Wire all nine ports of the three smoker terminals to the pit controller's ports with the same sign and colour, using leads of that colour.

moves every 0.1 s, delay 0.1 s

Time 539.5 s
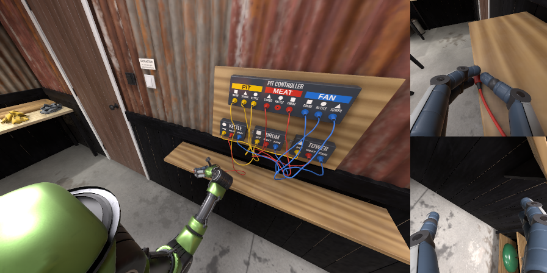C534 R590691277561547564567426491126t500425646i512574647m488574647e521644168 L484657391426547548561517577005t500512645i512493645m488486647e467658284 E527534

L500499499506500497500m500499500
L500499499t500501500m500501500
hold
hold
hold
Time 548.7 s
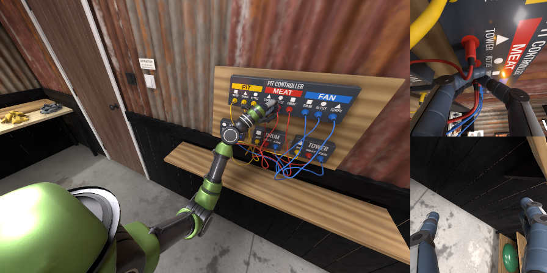C534 R590691277561547564567426491126t500425646i512574647m488574647e520644168 L571555385587500549510402482000t500505642i512503642m488486648e488637315 E527534

hold
L501500503t500474483i500515490m500531483
L501500506t500474482i500516490m500532483
L502500508t500473482m500532482
L503500508
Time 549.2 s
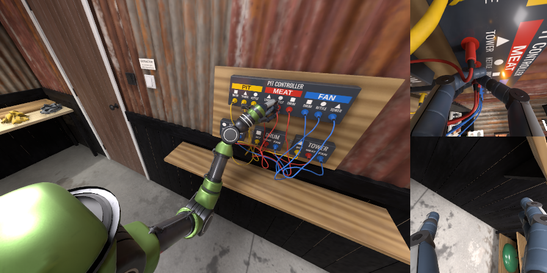C534 R590691277561547564567426491126t500425646i512574647m488574647e521645168 L571555387587500549510402482000t500505641i512503642m488486648e488636316 E527534

L503500506
L503500506501500500500
L503500507
L503500507
hold
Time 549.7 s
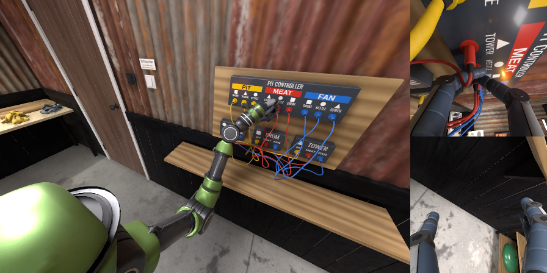C534 R590691277561547564566426491126t500425646i512574647m488574647e521645169 L572554388588500548510402482000t500504641i512503642m488486648e489636317 E527534

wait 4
L501501507
hold
L500502507
L501502507
hold
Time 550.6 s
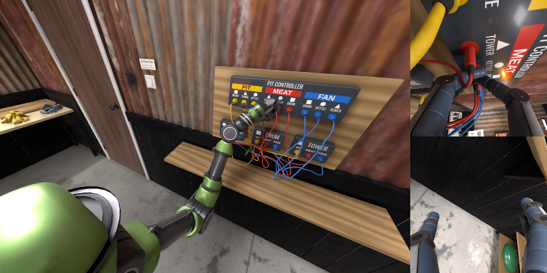C534 R590691277561547564566426491126t500425646i512574647m488574647e521645169 L572555388588500548509402482000t500505641i512503642m488486648e488636317 E527534

hold
L503501507
hold
hold
L503500507
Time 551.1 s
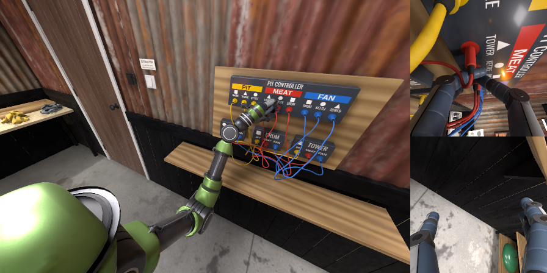C534 R590691277561547564566426491126t500425646i512574647m488574647e521645169 L572555388588500548509402482000t500504641i512503642m488486648e489636317 E527534

L502500507
hold
L502501507
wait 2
L502502507
hold
L501502507
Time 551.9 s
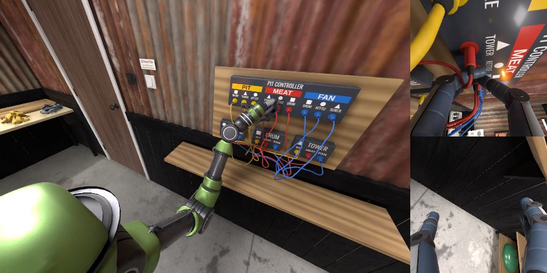C534 R590691277561547564566426491126t500425646i512574647m488574647e521645169 L572555389588500548510402482000t500505641i512503642m488486648e489636317 E527534

L500501506
L500502507
hold
L501503507
L502503506
L503502506
L503501507
L503500507
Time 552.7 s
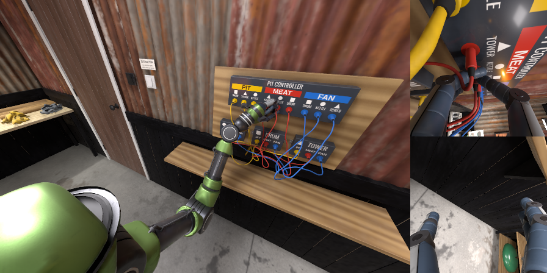C534 R590691277561547564566426491126t500425646i512574647m488574647e521645169 L572555389588499548509402482000t500505641i512503642m488486648e489636317 E527534

L501500507
hold
L501501507
L501502507
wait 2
L499502502
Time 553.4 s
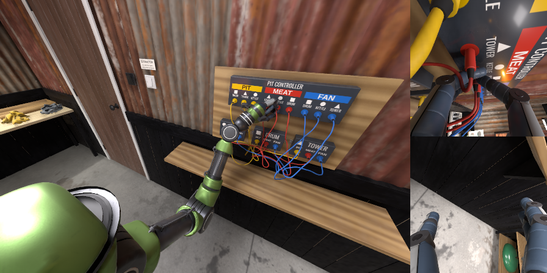C534 R590691277561547564566426491126t500425646i512574647m488574647e521645169 L572555389588500548509402482000t500505641i512503642m488486647e489635318 E527534

L497502503
L496502502
L495502500
L495502500
hold
